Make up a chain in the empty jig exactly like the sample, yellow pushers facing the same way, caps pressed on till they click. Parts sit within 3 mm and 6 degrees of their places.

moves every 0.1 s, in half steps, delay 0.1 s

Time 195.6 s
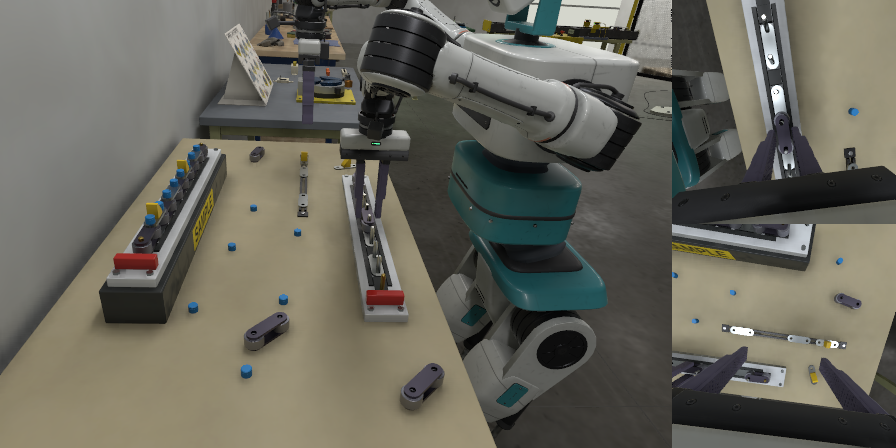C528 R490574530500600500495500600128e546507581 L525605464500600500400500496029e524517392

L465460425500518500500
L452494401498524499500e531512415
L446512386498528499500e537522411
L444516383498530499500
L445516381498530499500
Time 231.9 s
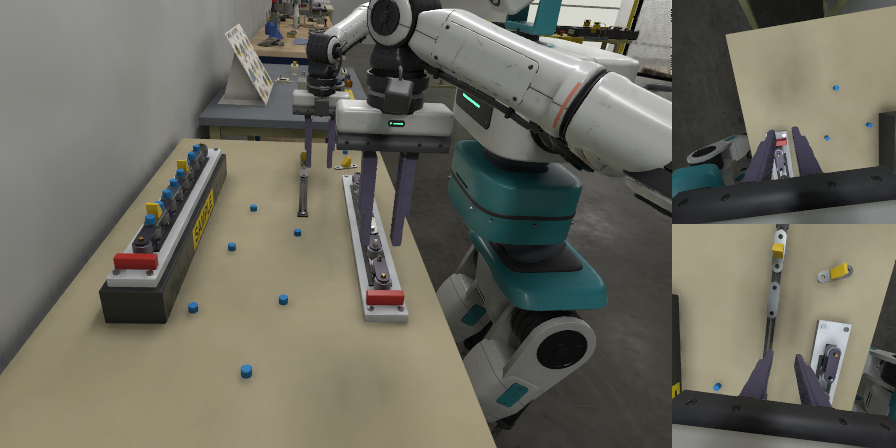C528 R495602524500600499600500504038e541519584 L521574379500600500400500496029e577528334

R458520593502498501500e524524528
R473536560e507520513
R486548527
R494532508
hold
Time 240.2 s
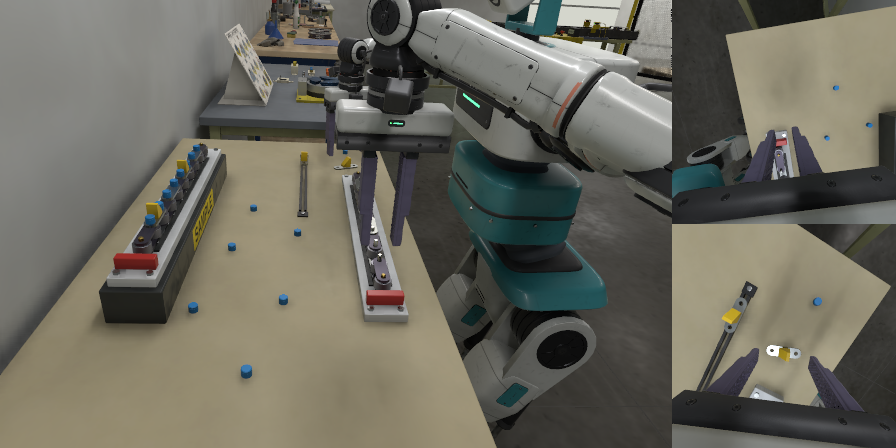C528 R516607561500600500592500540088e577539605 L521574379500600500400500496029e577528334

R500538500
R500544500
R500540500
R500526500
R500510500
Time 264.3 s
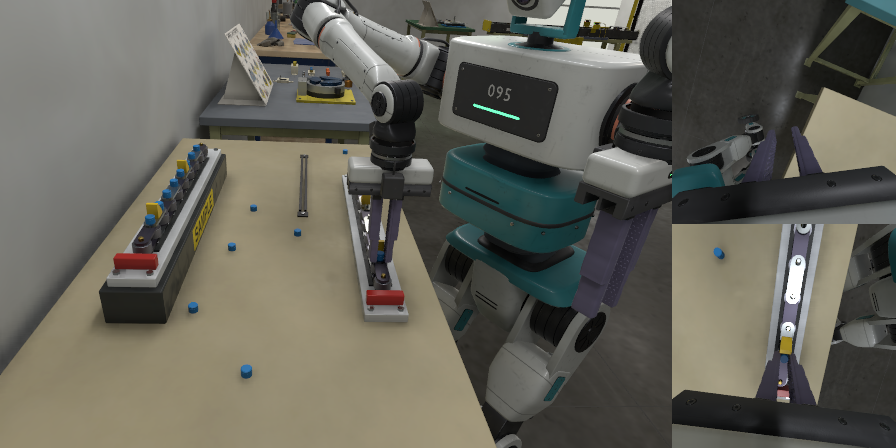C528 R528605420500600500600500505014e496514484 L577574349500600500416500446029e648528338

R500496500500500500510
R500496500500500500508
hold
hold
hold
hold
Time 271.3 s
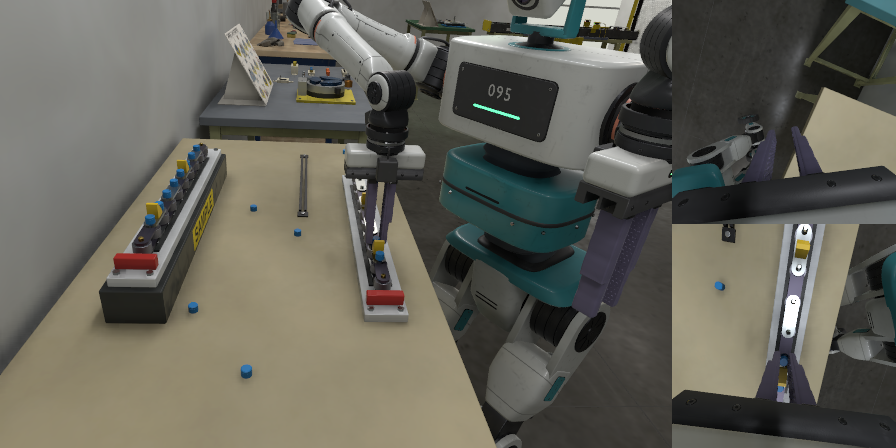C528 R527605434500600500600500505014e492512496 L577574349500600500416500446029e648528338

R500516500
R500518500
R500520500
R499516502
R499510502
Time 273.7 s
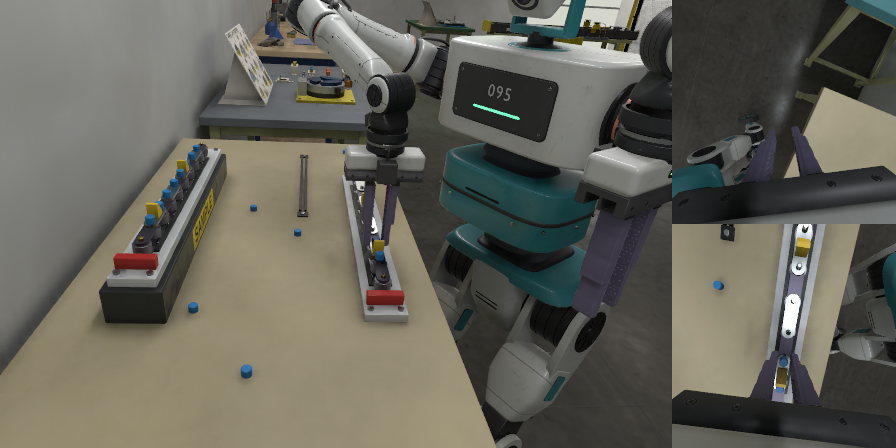C528 R527605434500600500600500506022e492512497 L577574349500600500416500446029e648528338

R475452530
R457472552500498500500
R438486576500494500500
R422494593503494499500e495520622
R416496601503494499500e506526627
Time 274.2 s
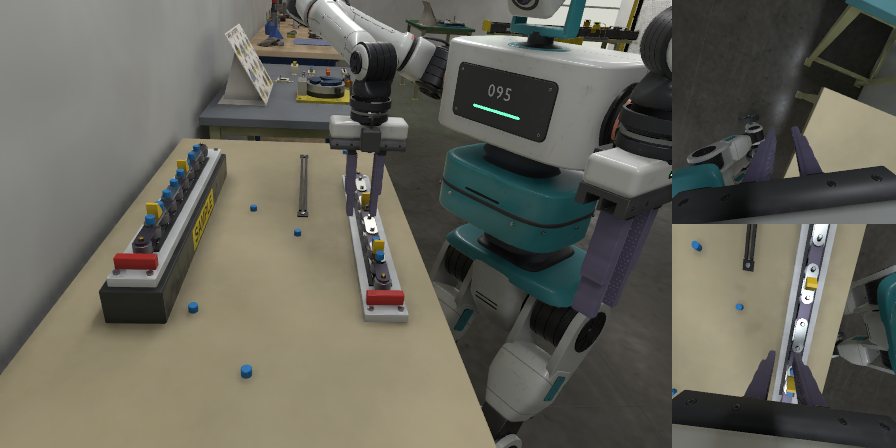C528 R518595445500600499600500508031e491511514 L577574349500600500416500446029e648528338

R418496602502494501500e516534625
R418498602502494501500e526540619
R415498602502494501500e534544608
R415496602502494501500
R415496602504494502500
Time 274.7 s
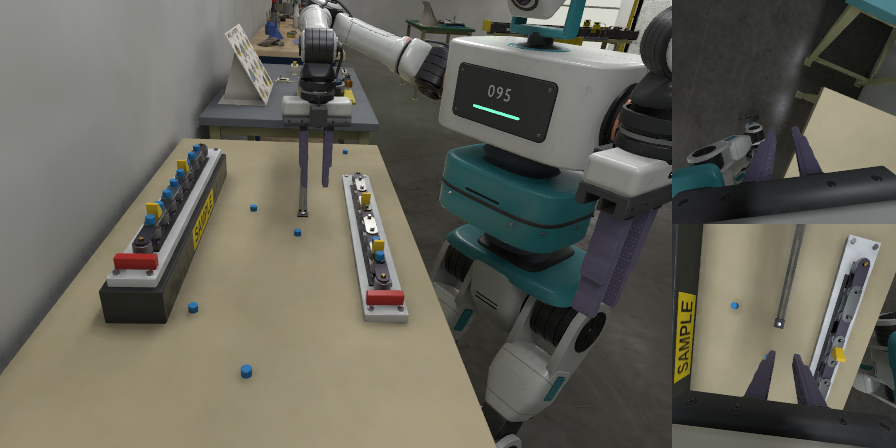C528 R493594477501600499599500514031e500525555 L577574349500600500416500446029e648528338

R416496601504494502500
R414496600502494501500
R413496601502494501500
R414496604504494502500
R413496601504494502500
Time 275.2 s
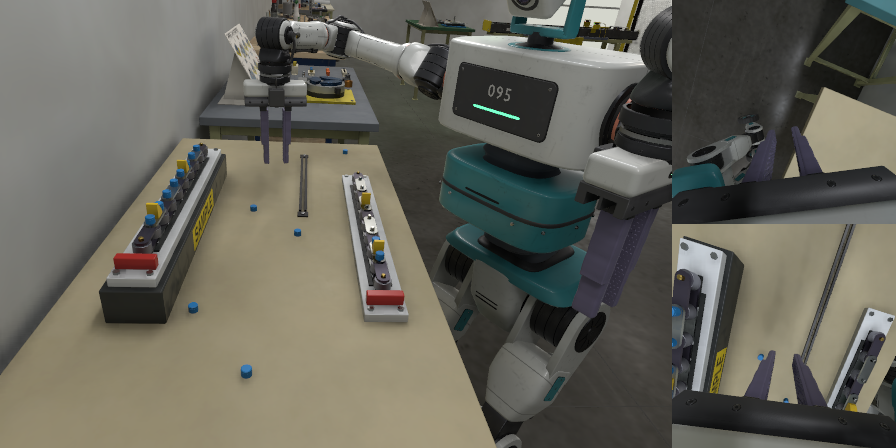C528 R472593502501600499598499519031e508534568 L577574349500600500416500446029e648528338

R413496601504494502500
R413496601504494502500
R413496601501494503500
R413494601501494503500e490486488
R413496601504494502500e478478477
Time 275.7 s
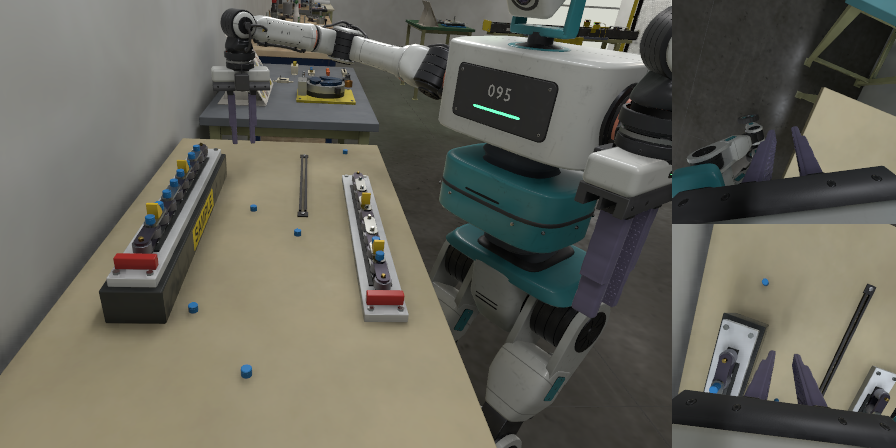C528 R449592531501600499597500525031e511538571 L577574349500600500416500446029e648528338

R415506598503494504500e471476469
R421526592503494504500
R440550568503496504500
R463576541504498502500
R478578520
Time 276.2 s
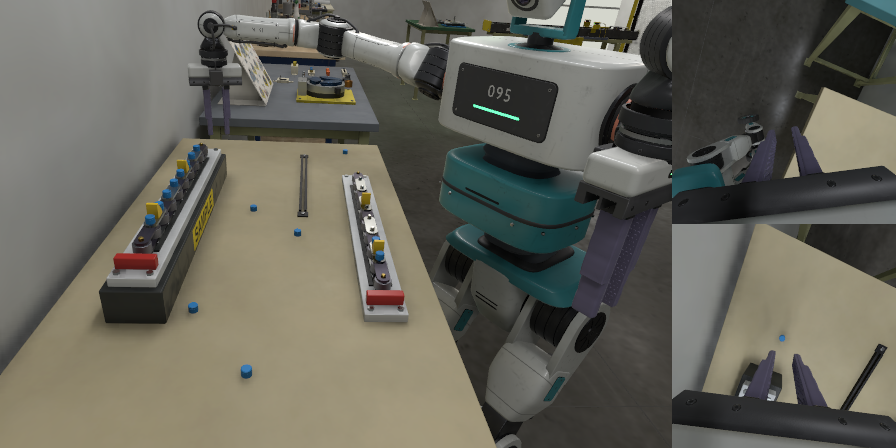C528 R429600557501600499595499530031e502534561 L577574349500600500416500446029e648528338

R490566506
R496536500
R498510499
hold
hold
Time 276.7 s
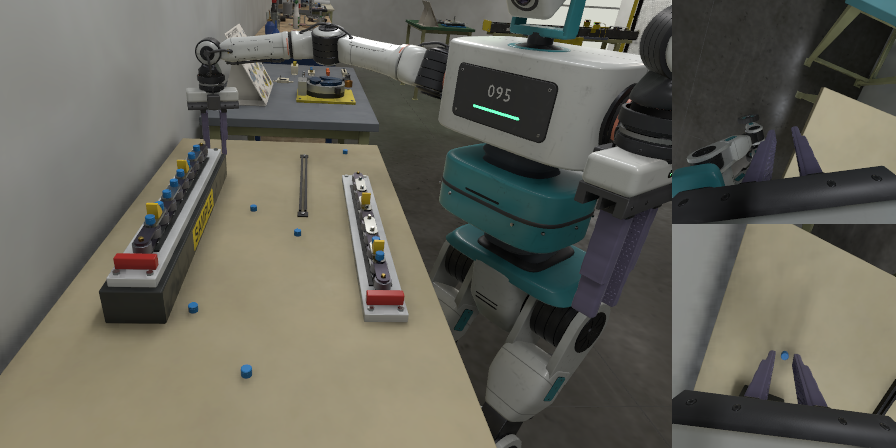C528 R427612558500600500595500531031e501537560 L577574349500600500416500446029e648528338

R500518500
R503534499
R503528499
R500512500
hold
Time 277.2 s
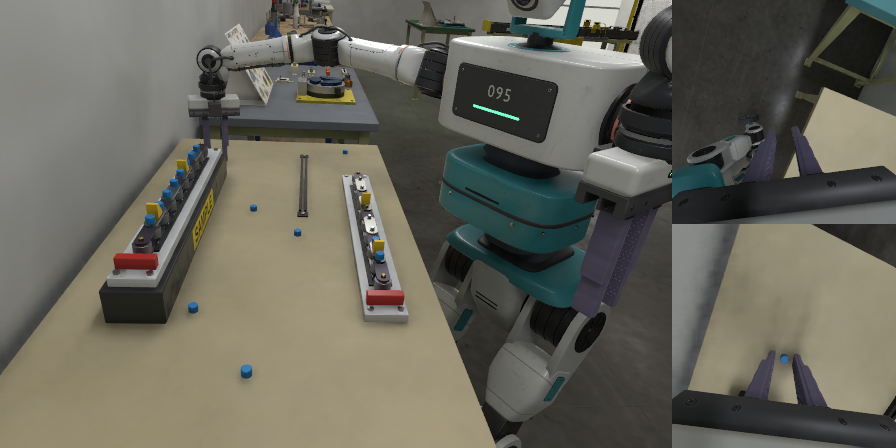C528 R427617558500600500595500530031e501538560 L577574349500600500416500446029e648528338

hold
R500500500499500502469
hold
R500500500500500500500
hold
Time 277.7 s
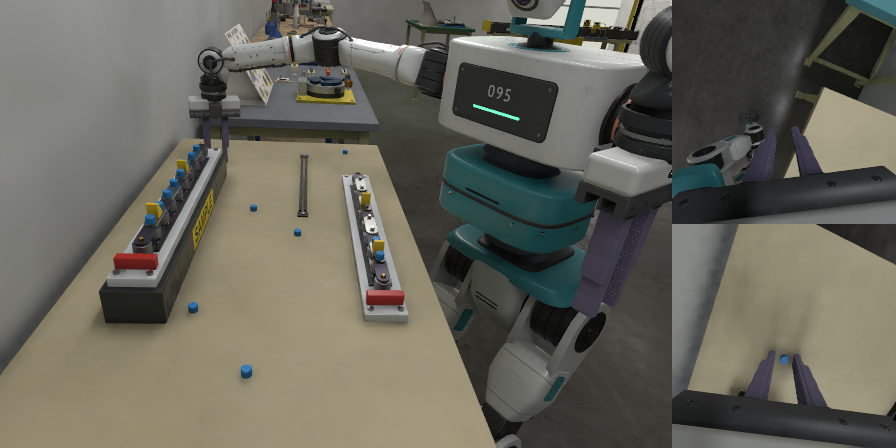C528 R427617558499600500595501531026e502538561 L577574349500600500416500446029e648528338

hold
hold
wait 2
R500468500
R504434497
R519418481500498500500
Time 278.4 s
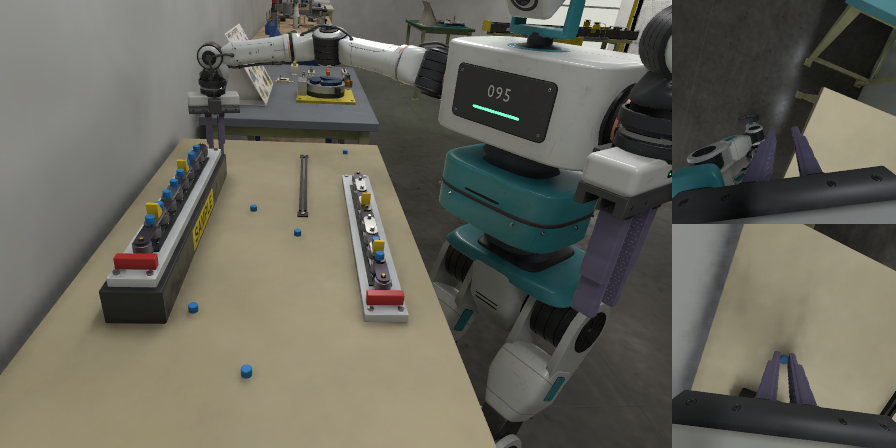C528 R427612558499600500595501531014e502538561 L577574349500600500416500446029e648528338

R536420458501496498500
R557440433501494498500
R574462414499492497500
R583470406499490497500
R587472401499490497500
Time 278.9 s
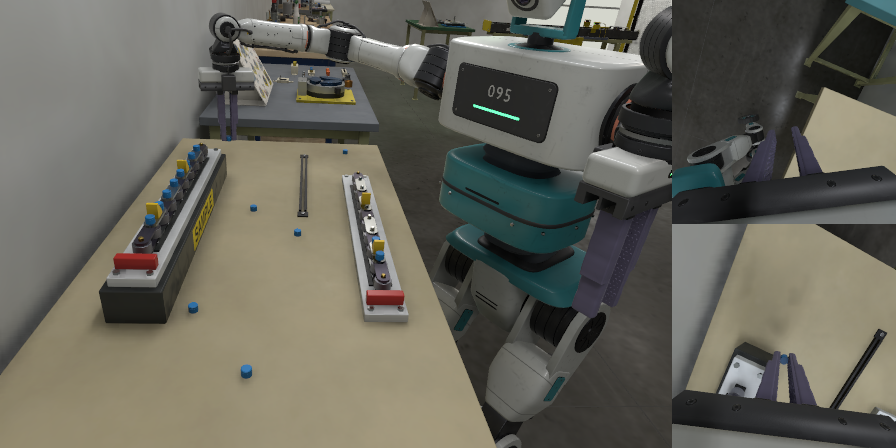C528 R441595541499600501593501536014e510537569 L577574349500600500416500446029e648528338

R587472401499490497500
R587472401497490496500
R588472399497490496500e494482490
R587472399499490497500e484472483
R587470399499490497500e477466475
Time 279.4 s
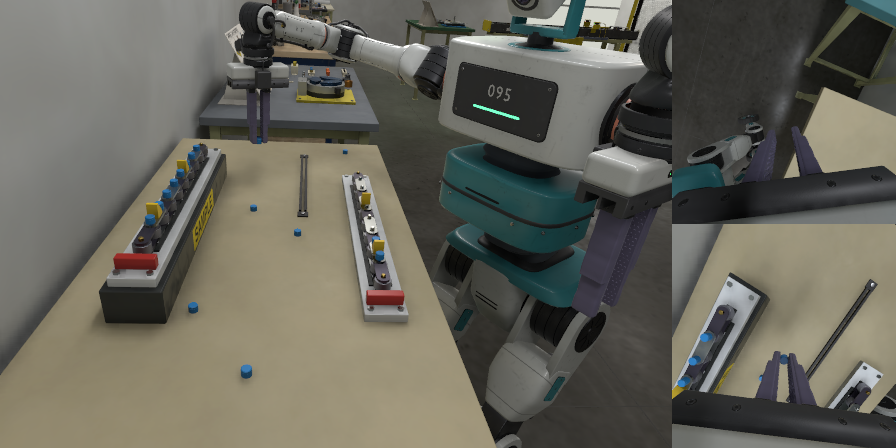C528 R467586511498600501589502545014e511535570 L577574349500600500416500446029e648528338

R588472399497490496500e473460466
R588472399497490496500
R588472399499490497500
R589472398499490497500
R589472398497490496500e469436421
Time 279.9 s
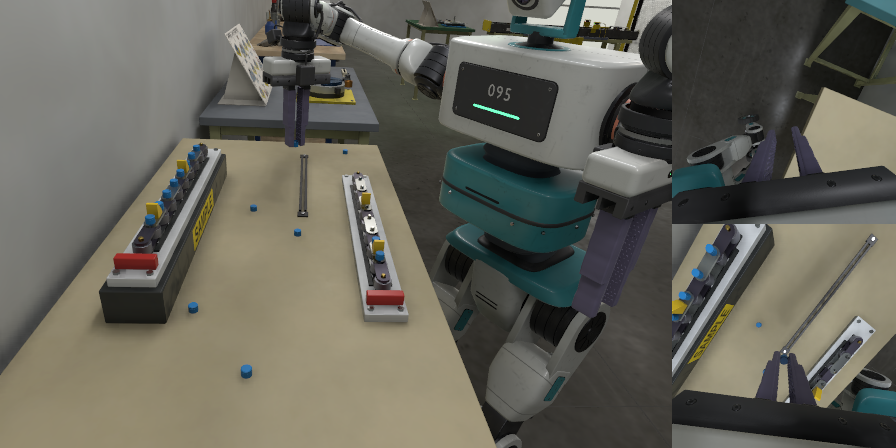C528 R490577483498600501584502554014e502522556 L577574349500600500416500446029e648528338

R588472399498490495500e475432413
R586472400497490496500e482434405
R579476408497492496500
R569484423499492497500
R547508448
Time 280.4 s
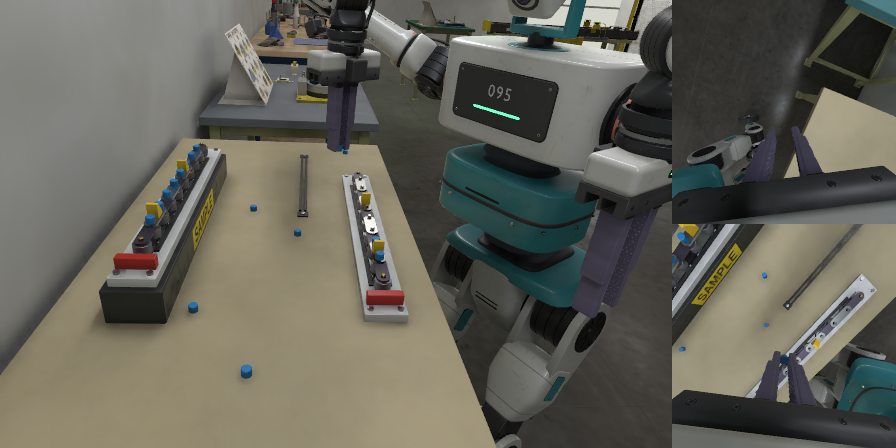C528 R511570458498600501579501561014e497505531 L577574349500600500416500446029e648528338

R525530470497498496500
R511526488
hold
R500500500500500500500
R500500500
hold
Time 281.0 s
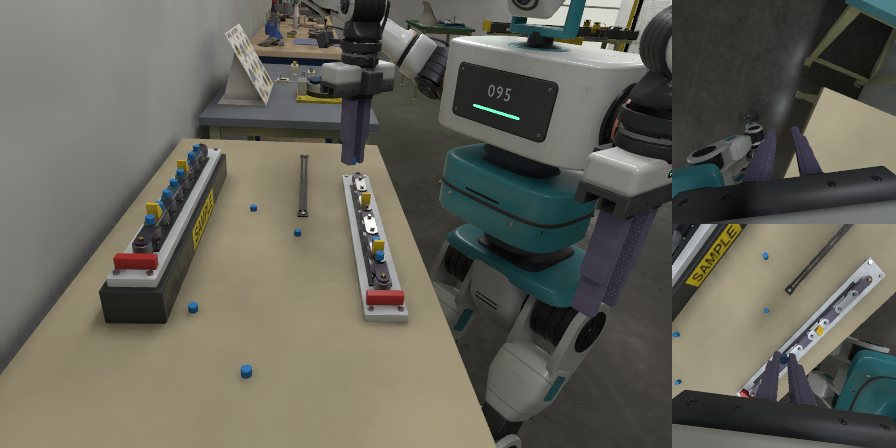C528 R515575454500600500579500561014e496505527 L577574349500600500416500446029e648528338

B500500493
B500500481
B500500468
R499500502 L497500501 B500500457
L497500501 B500500447
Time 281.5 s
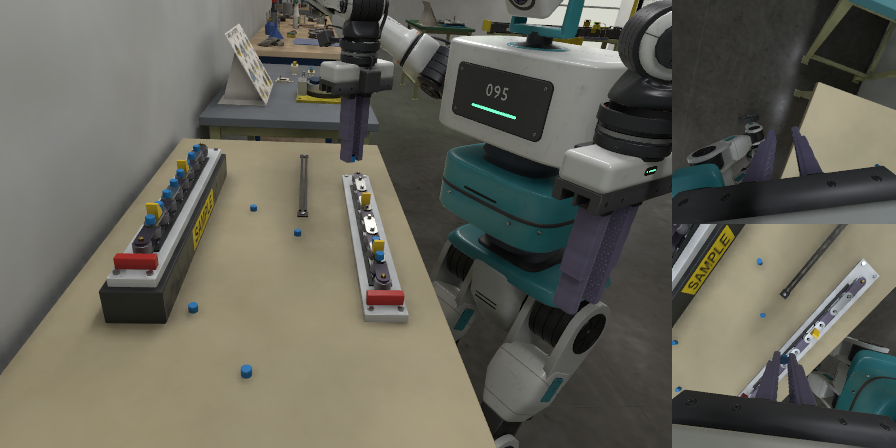C528 R514575459499600500582500557014e499505533 L571574351500600500413500451029e641528335

B500500438
B500500432
R499500502 L499500502 B500500429
B500500428
B500500429
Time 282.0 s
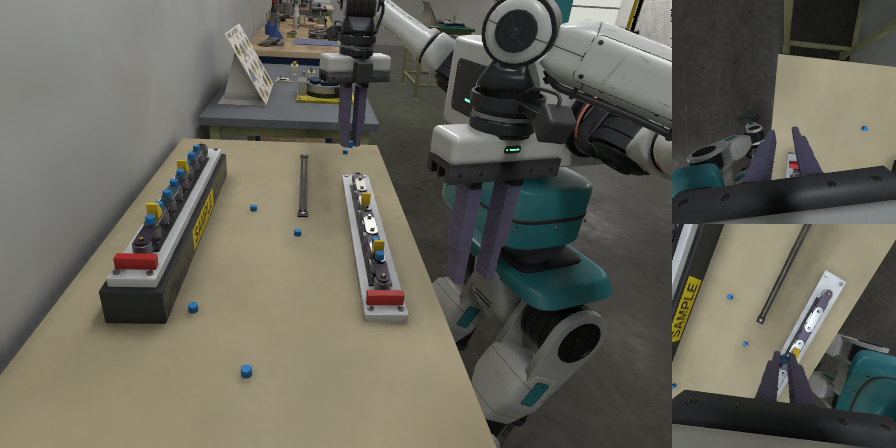C528 R515575485500600500594500533014e523505562 L540574365500600500403500476029e599528331

B500500432
B500500438
B500500446
B500500457
R501500498 L501500498 B500500468
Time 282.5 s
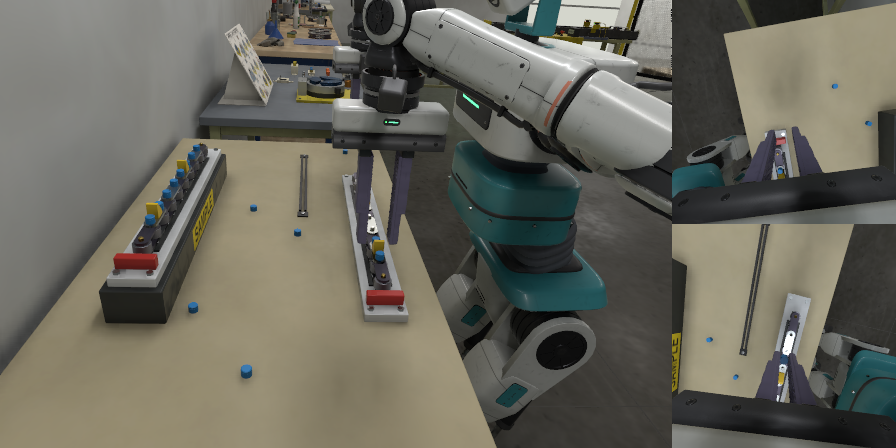C528 R521575505500600500599500511014e543505576 L519574382500600499400500498029e573528335

B500500481
L501500498 B500500493
R499500497 L501500498
hold
hold
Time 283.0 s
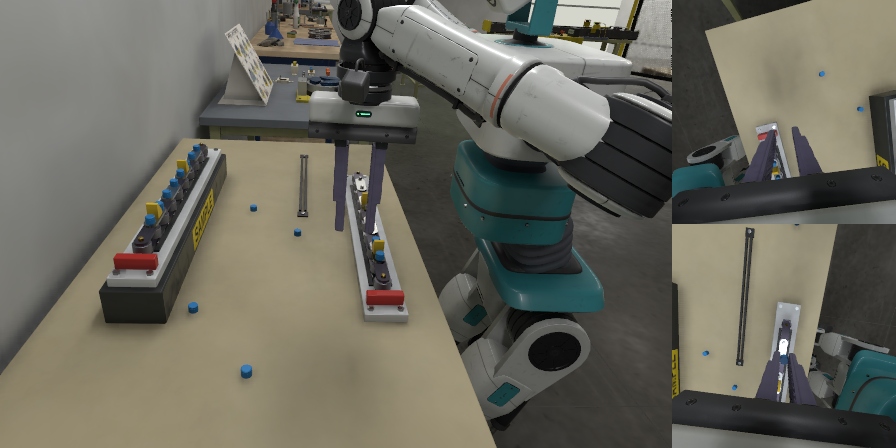C528 R523575510500600500600500504014e550505580 L513574388500600499400500505029e564528337

hold
R500526500
R500558500
R500588500
R500602500e477536501
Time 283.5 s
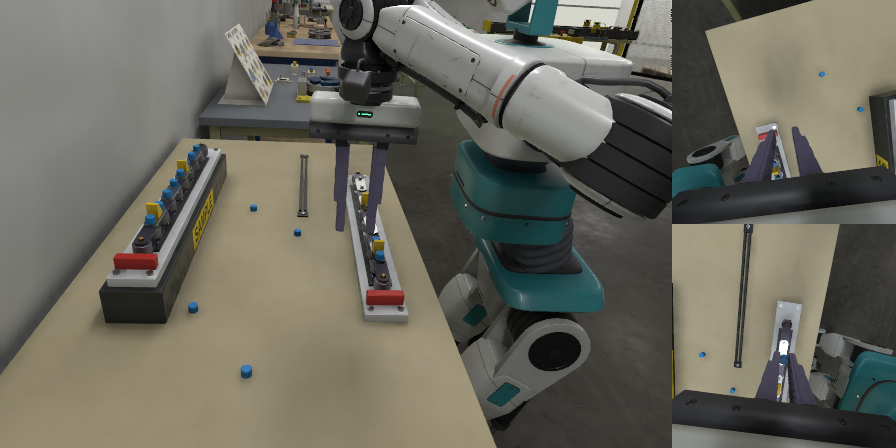C528 R523581510500600500600500505014e548508580 L513574388500600500400500505029e565528337

R502588501e480530499
R500562500e487524500
R500532500e492514498
R502510501e499504502
hold
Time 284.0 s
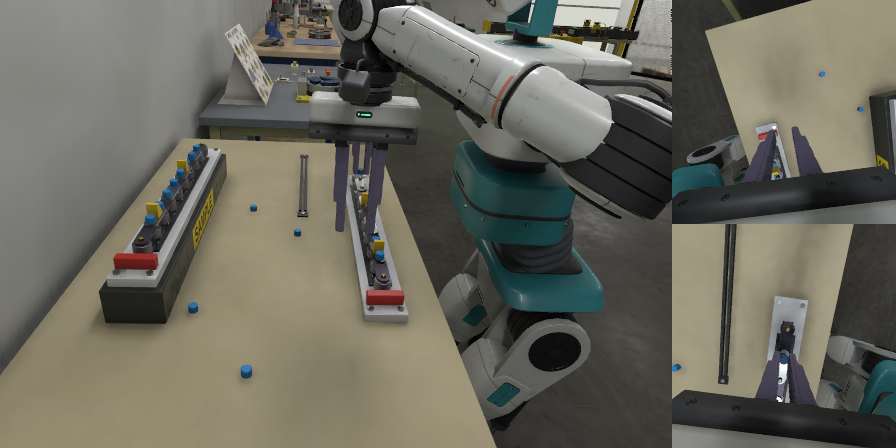C528 R523601510500600500600500504014e543515580 L513574388500600500400500505029e564528337

hold
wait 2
R498502499
R498504499498498499500
R498506499
R498508499
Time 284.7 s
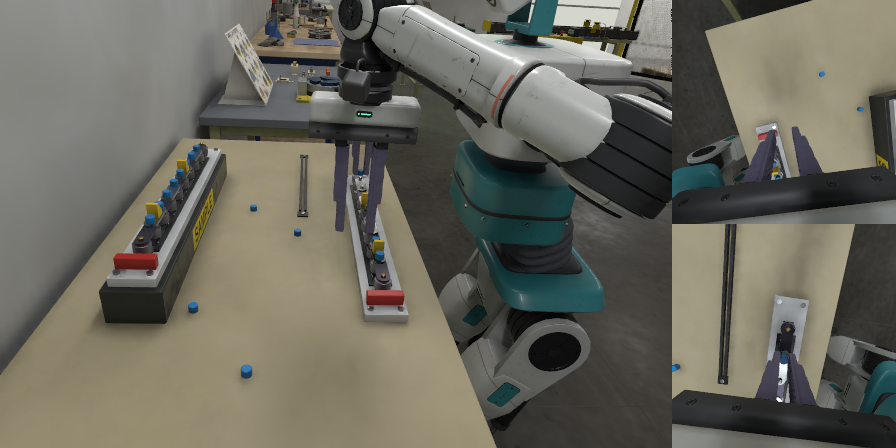C528 R523602510500600499600500505014e543516580 L513574388500600500400500505029e564528337

R501510498
R500510500
R500510500
R500512500
R500516500
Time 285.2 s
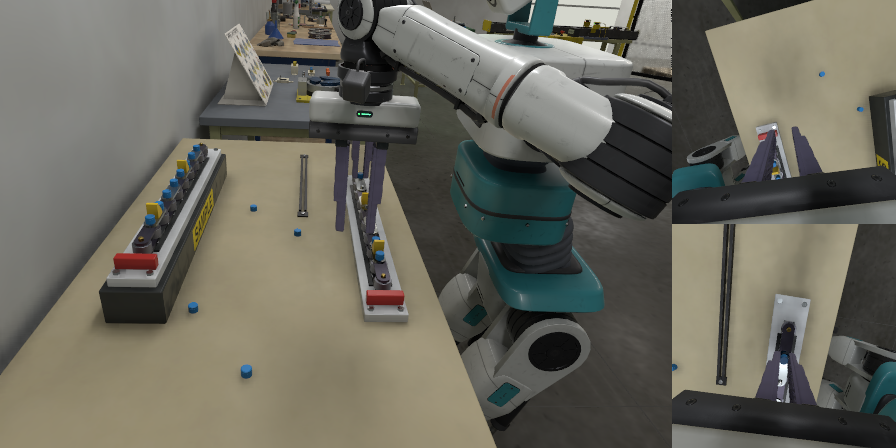C528 R523604509500600499600500505014e542517580 L513574388500600500400500505029e564528337

R499520502
R500514500
R500518500
hold
R499516502
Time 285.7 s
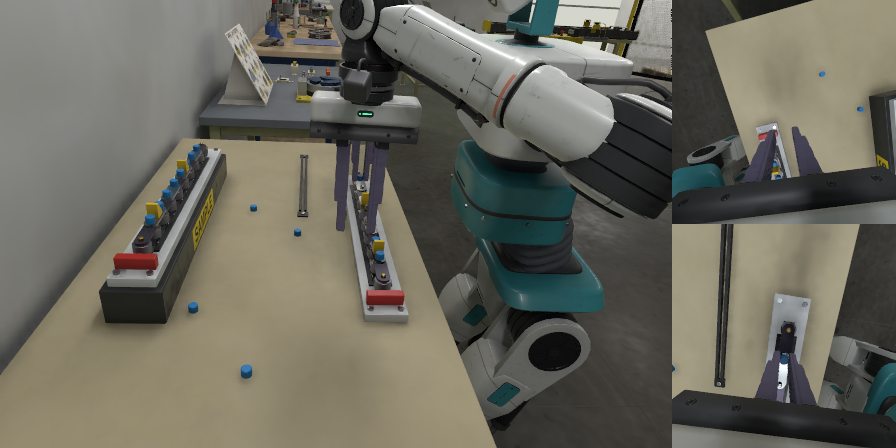C528 R523606509500600499600500505015e542518580 L514574388500600500400500505029e564528337

R499512502
R499508502
R499502502
R499498502
R499496502
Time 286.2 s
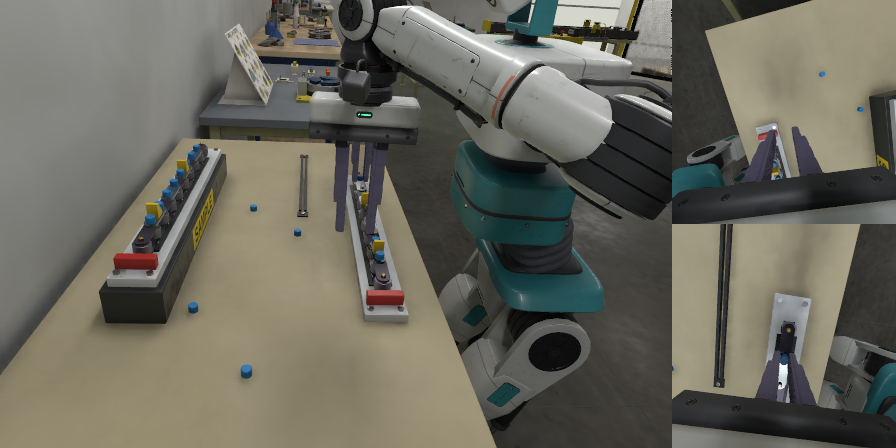C528 R523606509500600499600500505014e542518580 L513574388500600500400500505029e564528337

hold
hold
R500500500
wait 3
R500500500500500500510
R500500500500500500508
hold
hold
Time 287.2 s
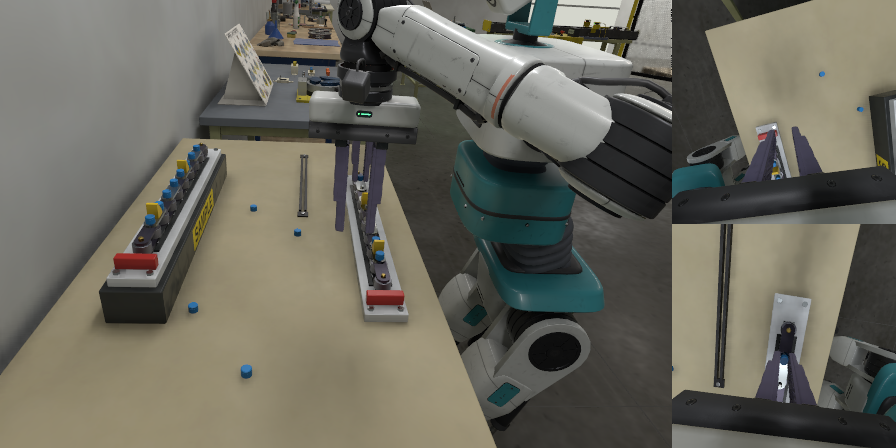C528 R523606509500600499600500505014e542518580 L513574388500600500400500505029e564528337

hold
hold
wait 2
R498470499
R492444498501500498509
R470452489
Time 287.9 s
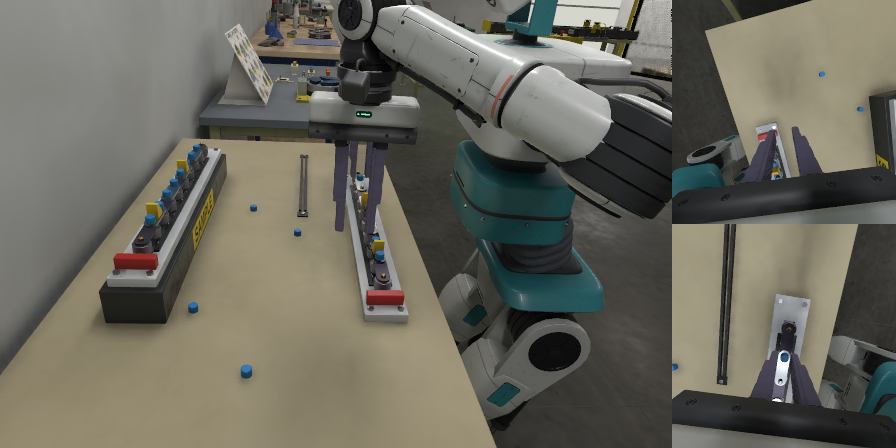C528 R522599509500600499600500505022e543515580 L513574388500600500400500505029e564528337

R442476477
R412500466
R392518460e450510436
R384526455
R380528453
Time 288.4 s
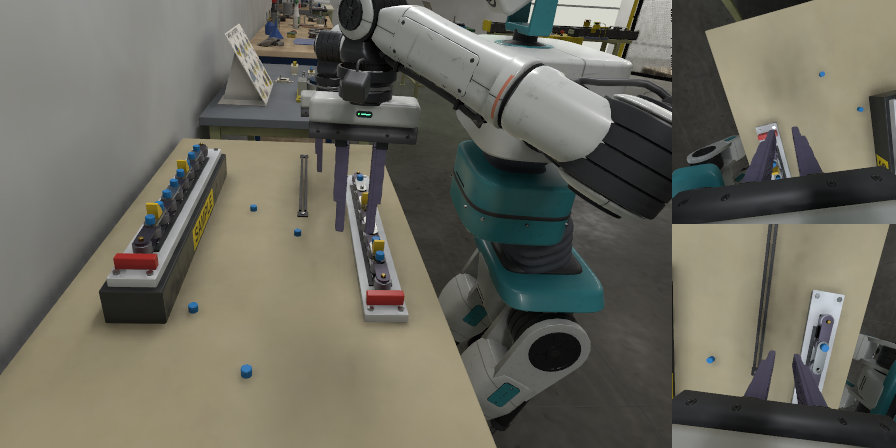C528 R501599501502600500600498505031e535516569 L513574388500600499400500505029e564528337

R379528455
R381528456
R389526458500500504500
R402524463
R433530477
